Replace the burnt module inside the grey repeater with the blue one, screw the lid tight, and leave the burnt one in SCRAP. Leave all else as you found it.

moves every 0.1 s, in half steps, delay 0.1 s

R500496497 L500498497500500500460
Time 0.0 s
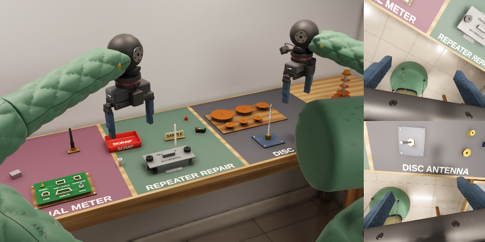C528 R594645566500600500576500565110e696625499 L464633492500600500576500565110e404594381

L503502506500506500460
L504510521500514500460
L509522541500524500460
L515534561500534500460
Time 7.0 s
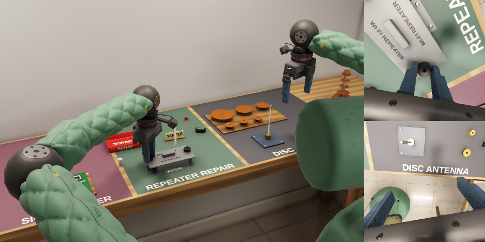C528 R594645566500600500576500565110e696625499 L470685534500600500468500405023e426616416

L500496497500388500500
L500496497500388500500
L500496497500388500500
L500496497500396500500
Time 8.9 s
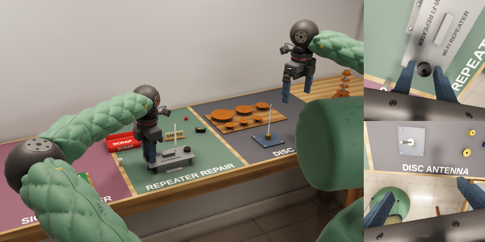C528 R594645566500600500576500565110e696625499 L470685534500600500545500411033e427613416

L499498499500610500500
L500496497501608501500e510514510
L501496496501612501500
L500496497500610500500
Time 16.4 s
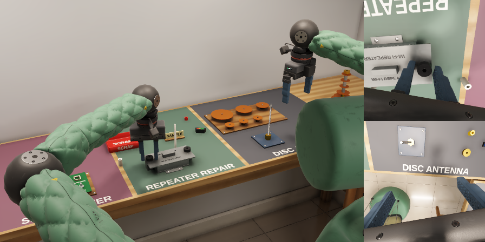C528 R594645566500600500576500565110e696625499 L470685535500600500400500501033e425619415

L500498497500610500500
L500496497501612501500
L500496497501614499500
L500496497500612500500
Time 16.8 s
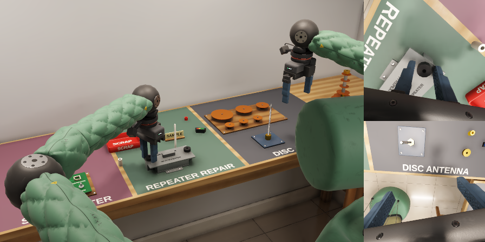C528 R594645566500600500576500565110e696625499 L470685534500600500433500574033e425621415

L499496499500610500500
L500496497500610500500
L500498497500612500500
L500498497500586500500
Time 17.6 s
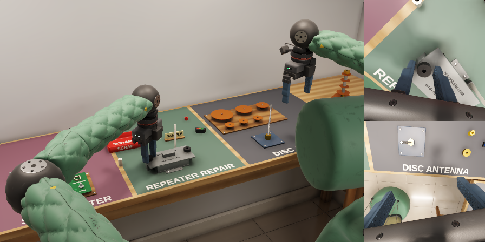C528 R594645566500600500576500565110e696625499 L470685535500600500548500588033e425624415

hold
hold
hold
L500496497500474500500e513498510
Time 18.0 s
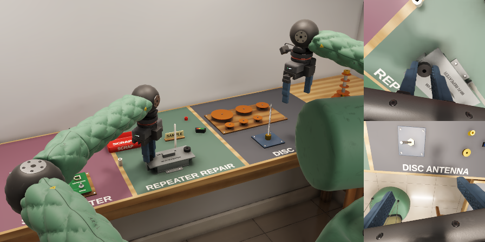C528 R594645566500600500576500565110e696625499 L470685534500600500548500587023e425624415

L500496497500430500500
L500496497500400500500
L500496497500390500500
L500496497500388500500
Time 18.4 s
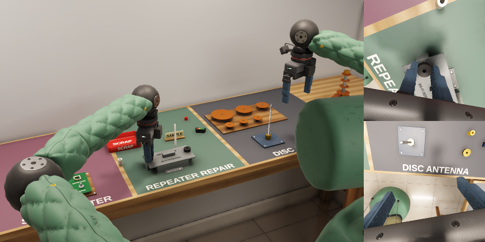C528 R594645566500600500576500565110e696625499 L470685534500600500506500600023e425622415

L500496497500388500500
L500496497500388500500
L500496497500388500500
L500496497500388500500
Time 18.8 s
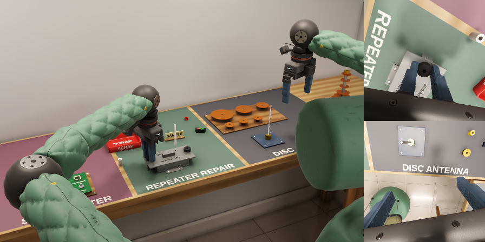C528 R594645566500600500576500565110e696625499 L470685534500600500430500572023e425621415

L500496497500386500500
L500496497500390500500
L500496497500390500500e515494513
L499496499500390500500
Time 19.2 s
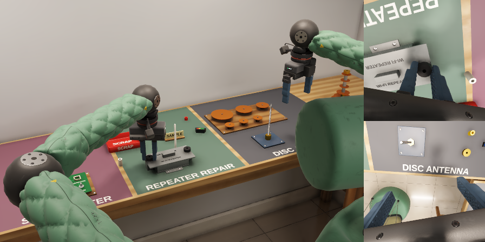C528 R594645566500600500576500565110e696625499 L470685534500600500400500496023e425620415

L499496499500388500500
L499496499500388500500
L499496499500388500500
L499496499500390500500
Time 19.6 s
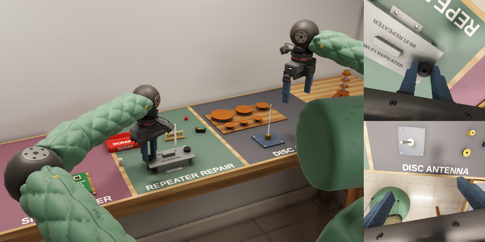C528 R594645566500600500576500565110e696625499 L470685534500600500436500423023e426617416

L499496499500390500500
L499496499500388500500
L500496497500388500500e517494514
L500496497500390500500
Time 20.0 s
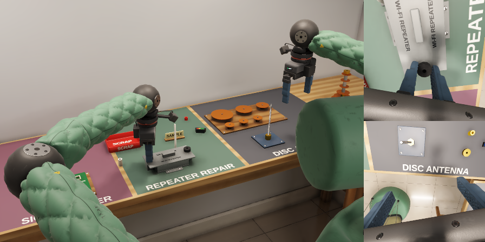C528 R594645566500600500576500565110e696625499 L470685534500600500514500401023e426614416

L500496497500390500500
L500496497500412500500
L500496497500460500500
hold
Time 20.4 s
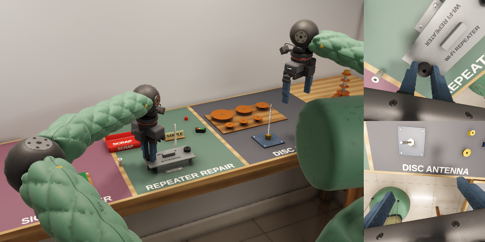C528 R594645566500600500576500565110e696625499 L470685534500600500578500438023e427611416

hold
L500496497500500500510
hold
hold
hold
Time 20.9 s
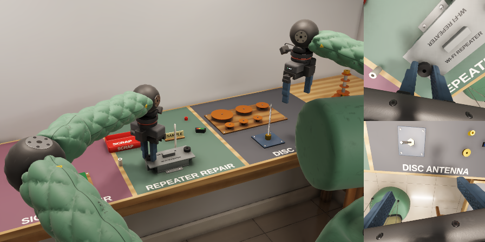C528 R594645566500600500576500565110e696625499 L470685534500600500581500441024e427611416

L500498497500506500500
L500498497500544500500
L500496497501584499500
L500496497501604499500
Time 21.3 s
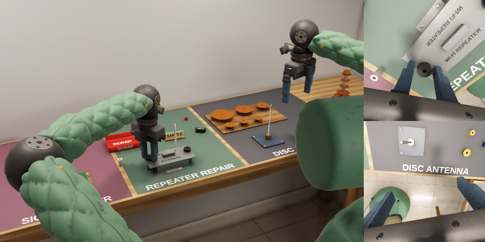C528 R594645566500600500576500565110e696625499 L470685534500600500572500431033e427611416

L499498499500608500500
L499496499500608500500
L500496497500606500500
L500498497501608501500
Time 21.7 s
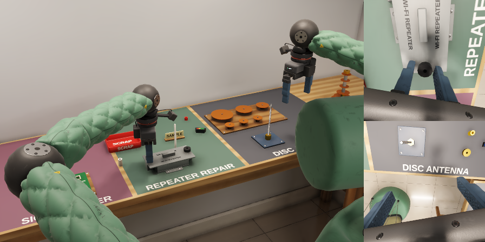C528 R594645566500600500576500565110e696625499 L470685535501600500503500400033e426615416

L500498497503606500500e508514509
L499496496500606500500
L499496496500608500500
L500498497500606500500
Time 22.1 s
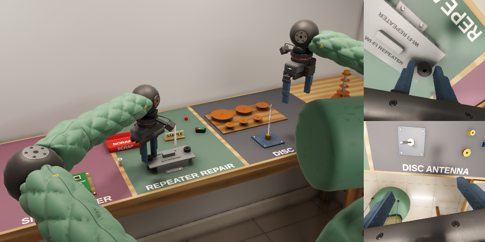C528 R594645566500600500576500565110e696625499 L470685534500600500429500430033e426616416

L500498497500608500500
L500496497501606499500
L500496497501608499500
L500496497500606500500
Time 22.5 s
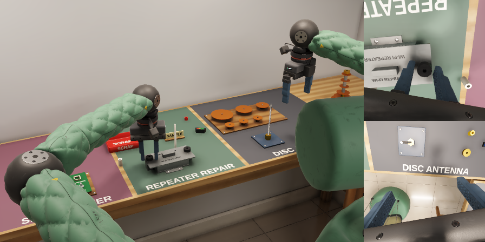C528 R594645566500600500576500565110e696625499 L470685534500600500400500502033e425619415

L500496497500608500500
L500496497500608500500
L500498497501608501500
L500498497501608499500
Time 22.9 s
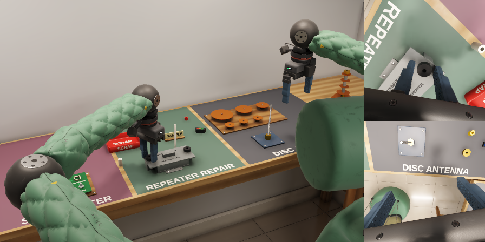C528 R594645566500600500576500565110e696625499 L470685534500600500431501573033e425622416

L500496497501608499500
L499496499500608500500
L500496497500600500500
L500498497500560500500
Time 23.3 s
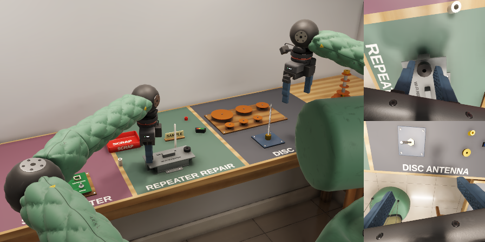C528 R594645566500600500576500565110e696625499 L470685534500600500506500600033e425623415

L500498497500520500500
hold
L500496497500500500467
hold
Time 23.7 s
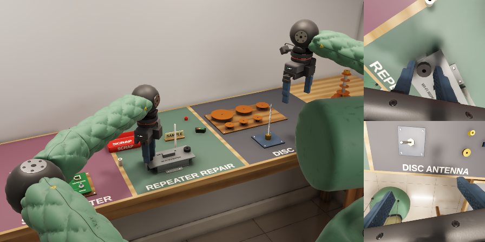C528 R594645566500600500576500565110e696625499 L470685535500600500532500595033e425624416

hold
hold
L500496497501492501500
L500496497501456501500e511498509
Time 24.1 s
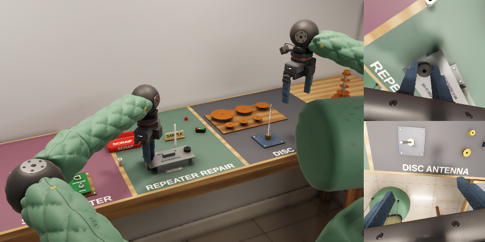C528 R594645566500600500576500565110e696625499 L470685534500600500532500595024e425624416

L500496497500416500500
L500496497500398500500
L500494497500394500500
L500494497500392500500
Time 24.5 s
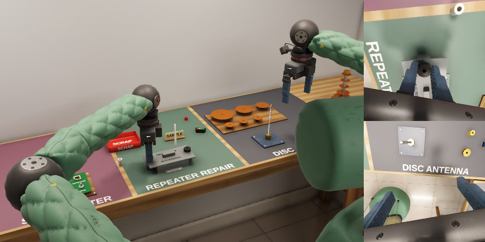C528 R594645566500600500576500565110e696625499 L470685534500600500481500598024e425622416

L500494497500394500500
L500494497500394500500
L500494497500394500500
L500494497500392500500e514494512
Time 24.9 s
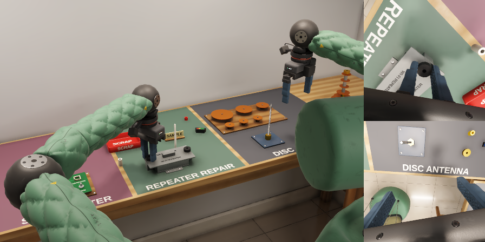C528 R594645566500600500576500565110e696625499 L470685534500600500416500554024e425621415

L500492497500396500500
L500492497500396500500
L500492497500394500500
L500492497500394500500
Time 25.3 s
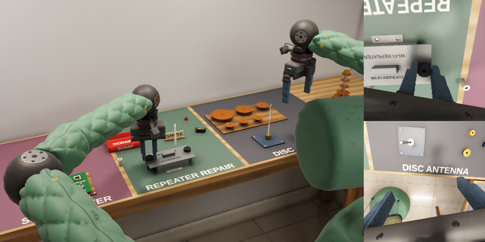C528 R594645566500600500576500565110e696625499 L470685534500600500403500477024e425618415

L500492497500392500500
L500492497500396500500
L500492497500392500500
L500492497500392500500
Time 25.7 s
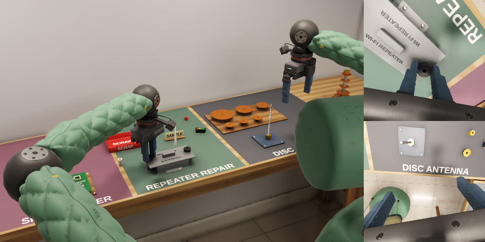C528 R594645566500600500576500565110e696625499 L470685534500600500448500414024e426616415

L500492497500392500500
L500492497500392500500e520490517
L500492497500394500500
L500492497500392500500
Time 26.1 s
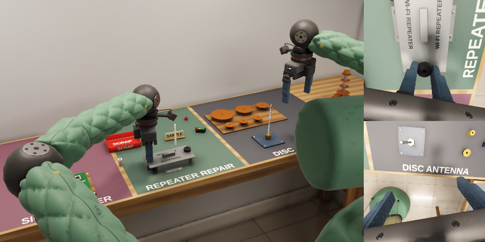C528 R594645566500600500576500565110e696625499 L470685534500600500526500403024e426613415

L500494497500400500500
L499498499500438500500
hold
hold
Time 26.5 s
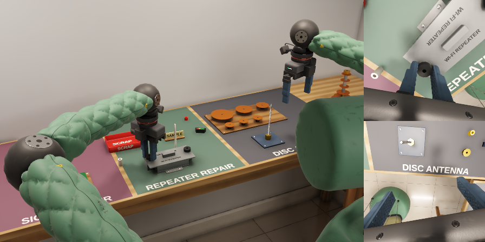C528 R594645566500600500576500565110e696625499 L470684535500600500581500441024e427610416

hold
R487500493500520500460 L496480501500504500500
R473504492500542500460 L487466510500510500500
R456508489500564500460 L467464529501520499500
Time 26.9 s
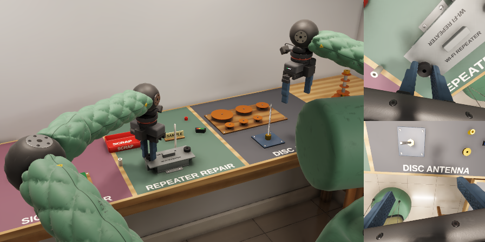C528 R593646565500600500580500560110e696625499 L470683535500600500581500441024e427610416

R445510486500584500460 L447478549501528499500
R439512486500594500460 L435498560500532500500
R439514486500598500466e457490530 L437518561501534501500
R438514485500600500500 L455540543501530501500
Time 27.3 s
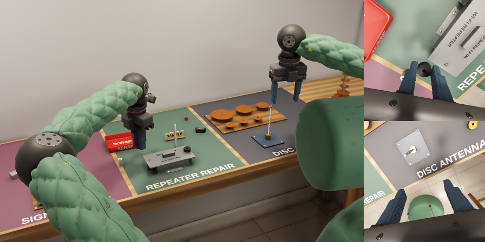C528 R583649563500600500600500507056e690625504 L460679545501600500568499427024e432612420

R439512483503598500500 L476550521501524501500
R437512483503600500500 L487544507501516501500
R437512483500600500500 L497530500501508501500
R441512485499598501500e454494528 L500522497
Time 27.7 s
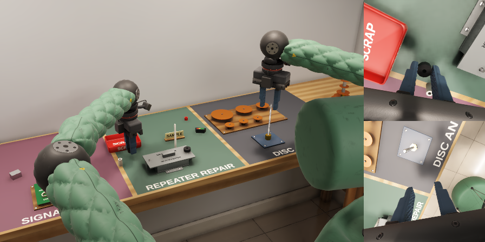C528 R569653561500600500577500437036e682623509 L453689551501600500554499416024e437620425

R439514486501598501500e451490527 L501520496
R438514485501598501500e449490527 L500512497
R437514483500598500500
R439514486500598500500
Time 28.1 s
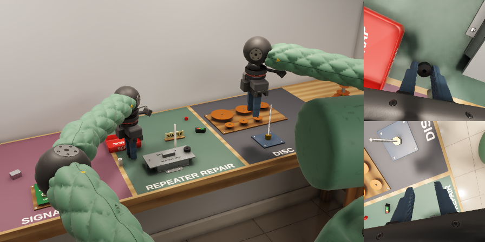C528 R556656558500600500515500401036e673621514 L453693551500600500553500415024e437622425

R439514486500598500500
R439514486501598501500
R437512486501600501500e443498525
R438514485500600500500e442492523
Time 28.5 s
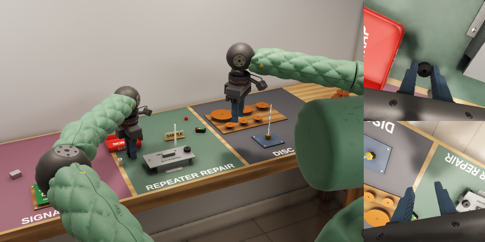C528 R542660555500600500445500416036e663621519 L453693551500600500553500415024e437622425

R438514485500598500500
R438514485500598500500
R439512486500598500500
R441514485501598499500e437498519
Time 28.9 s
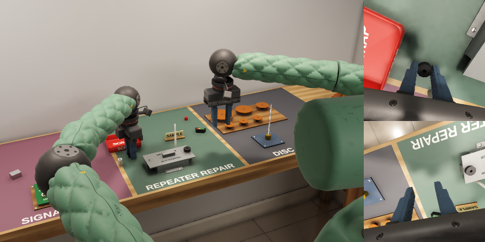C528 R529664552500600500403500477036e651619523 L453693551500600500553500415024e437622425

R438514485501600499500e436494517
R435512485501600501500
R438514485501598501500
R442514486500594500500
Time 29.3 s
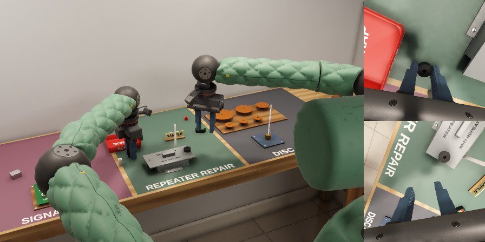C528 R515668550500600500413500549036e639618526 L453693551500600500553500415024e437622425

R445510486500588500500e439504512
R456508489500570500500e448502509
R472504491500546500500e466502505 L501498496500500500514
R486500494501524501500
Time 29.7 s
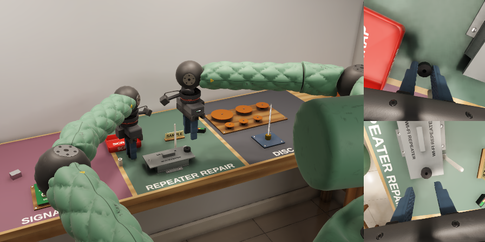C528 R504671547500600500459500591036e629617528 L453693551500600500553500415024e437622426

hold
hold
R500496497500500500500
hold
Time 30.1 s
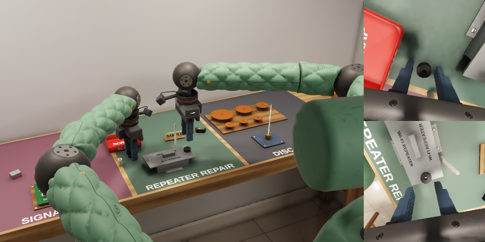C528 R502672547500600500469500595036e627617528 L453693551500600500553500415038e437622425

hold
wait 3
R501494496
hold
R501494496 L499496496
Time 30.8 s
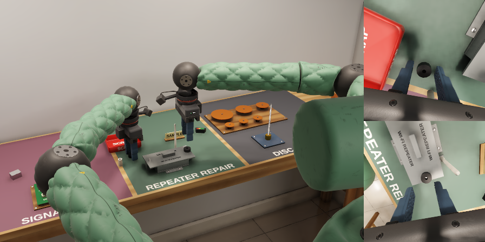C528 R502672547500600500469500595036e627617528 L453693551500600500553500415038e437622425

hold
hold
R497516500500510500500 L500478497
R496536504500520500500 L500460497
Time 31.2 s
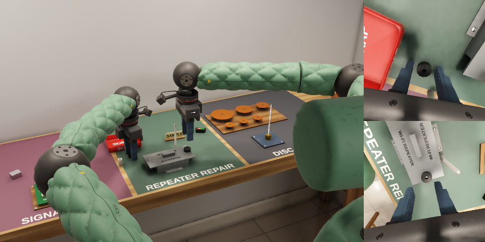C528 R502672547500600500470500595036e628617528 L453693551500600500553500415038e437622425

R497546503500520500500 L500440497
R499546501500514500500 L500432497
R499538499 L500438497
R499524499 L501456496
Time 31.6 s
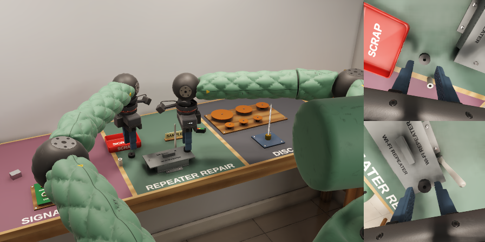C528 R501682548500600500482500598036e627621529 L453681551500600500553500415038e437616425

R500512497 L500476497
L500490497
hold
R500496497500502500464
hold
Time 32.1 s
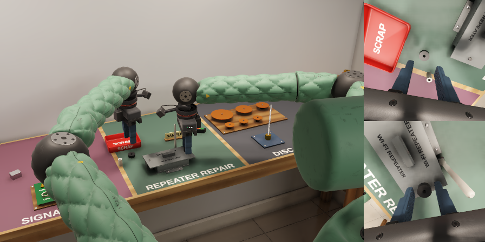C528 R501685548500600500482500598036e627622529 L453677551500600500553500415038e437613425

hold
hold
hold
hold
R500496497500452500500e486506503
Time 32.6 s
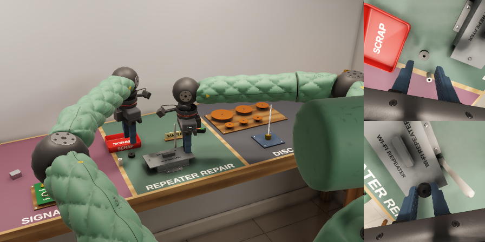C528 R501685548500600500482500598023e627622529 L453677551500600500553500415038e437613425

R500496497500406500500
R499496499500388500500
R499496499500390500500e483508503
R499496499500388500500
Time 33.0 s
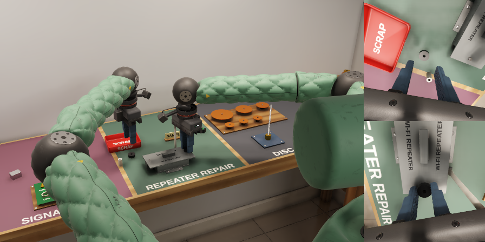C528 R501685548500600500434500575023e627623529 L453677551500600500553500415038e437613425

R499496499500386500500
R499496499500386500500e486508503
R499496499500390500500
R499496499500390500500
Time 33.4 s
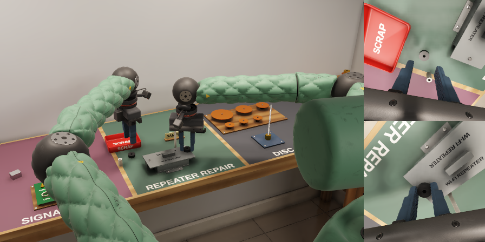C528 R501685548500600500400500500023e626623529 L453677551500600500553500415038e437613425

R499496499500390500500
R499496499501388501500e490506501
R499496499501388501500
R499496499500390500500
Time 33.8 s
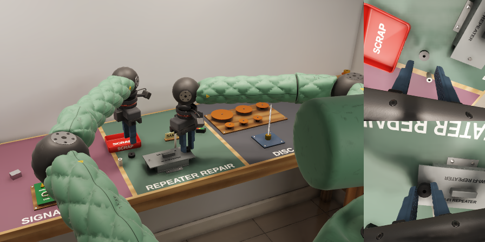C528 R502685548500600500433500426023e627624529 L453677551500600500553500415038e437613425

R497496497500388500500
R497496497499390501500e486508503
R497496497499388501500
R497496497499390501500
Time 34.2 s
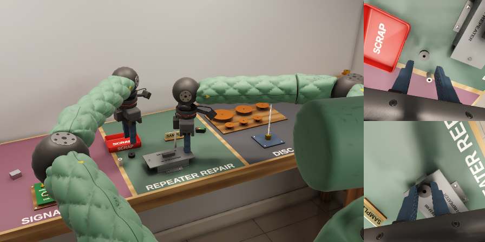C528 R502685548500600500510500401023e627625529 L453677551500600500553500415038e437613425

R497496497499388501500e486512503
R497496497500390500500
R497496497500386500500
R497496497500390500500e490506501
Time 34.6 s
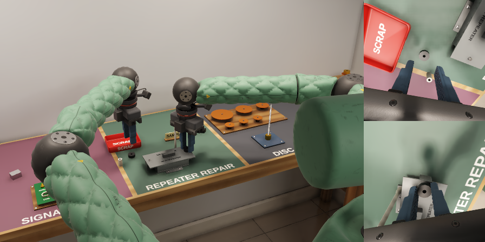C528 R502685548500600500581500441023e627625529 L453677551500600500553500415038e437613425

R497496497500388500500
R499496496500390500500
R499496496500388500500
R499496496499388499500e483506503
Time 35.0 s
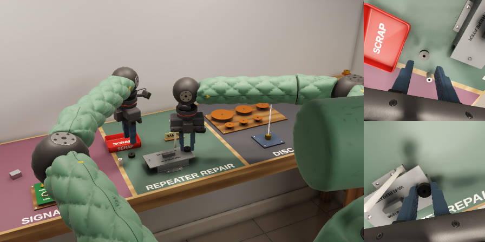C528 R501685548500600500598500520023e627626529 L453677551500600500553500415038e437613425

R499496496499390499500
R499496496500388500500
R499496496500394500500e486510503
R500496497500436500500
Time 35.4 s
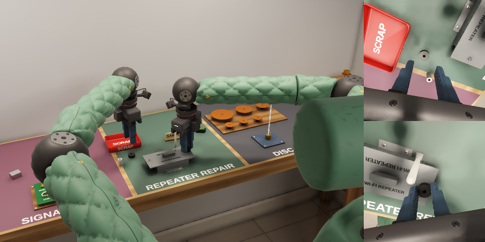C528 R501685548500600500551500586023e627626529 L453677551500600500553500415038e437613425

R500496497500478500500
R500496497500496500500
hold
R500496497500500500510
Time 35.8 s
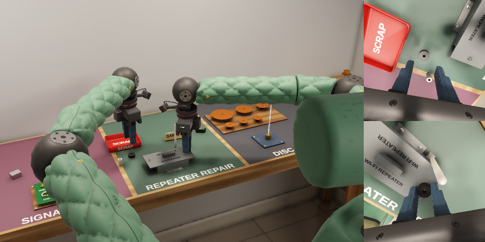C528 R501685548500600500524500597023e627626529 L453677551500600500553500415038e437613425

hold
hold
hold
R499496499500508500500
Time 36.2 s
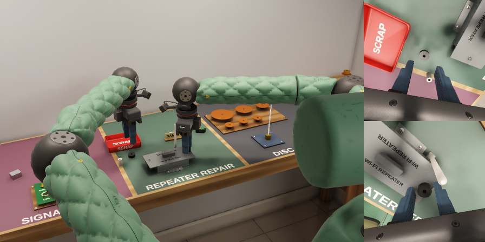C528 R501685548500600500524500597033e627626529 L453677551500600500553500415038e437613425

R499496499500546500500
R500496497500588500500e487500501
R500496497500606500500
R500496497500610500500
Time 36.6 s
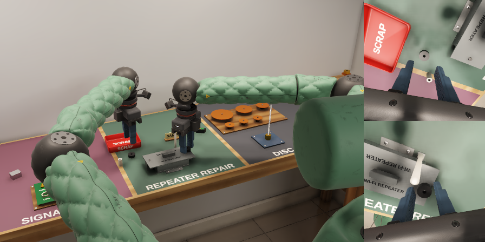C528 R501685548500600500563500578033e627626529 L453677551500600500553500415038e437613425

R500496497500612500500
R500498497501610499500e490502501
R500496497501610499500
R500494497500612500500
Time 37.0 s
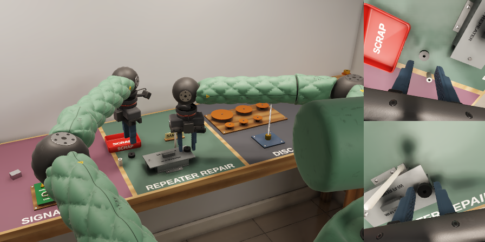C528 R501685548500600500600500506033e626625529 L453677551500600500553500415038e437613425

R500496497501612501500
R500498497501612501500e486502503
R500496497500610500500
R500496497500612500500
